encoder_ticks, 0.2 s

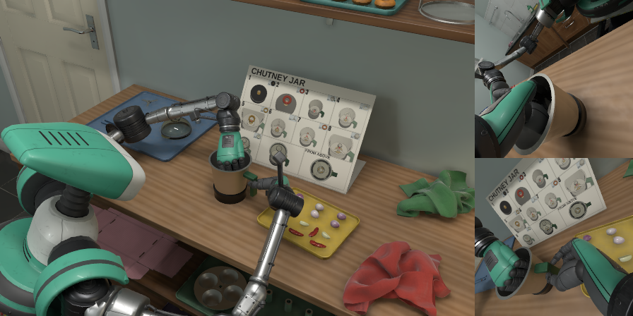R joints 104 44 -56 90 110 -61 57, 638 -36 93, -35 85 -41, 93 25 -28, 9, tips 15 30 124, 15 63 125, 6 45 63, -10 43 56, -22 42 51. L joints 126 30 -76 73 127 -93 -74, 597 54 59, 12 -8 -99, 54 84 -1, 24, tips 14 -20 124, 15 -73 125, 6 -44 73, -10 -40 63, -22 -40 58. Torso joints 36. Base. Camera 160 -889 878, 36 73 -58, 90 -44 0
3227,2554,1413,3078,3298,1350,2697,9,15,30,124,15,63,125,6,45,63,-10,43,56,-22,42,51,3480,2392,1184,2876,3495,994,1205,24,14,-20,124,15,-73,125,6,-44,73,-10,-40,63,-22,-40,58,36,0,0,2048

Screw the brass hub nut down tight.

3223,2554,1412,3077,3298,1352,2695,0,16,42,121,17,52,122,6,45,63,-10,44,56,-22,42,51,3507,2475,1142,3009,3443,1153,1439,24,15,-19,124,15,-73,125,6,-44,73,-10,-40,64,-22,-40,58,38,0,0,2048
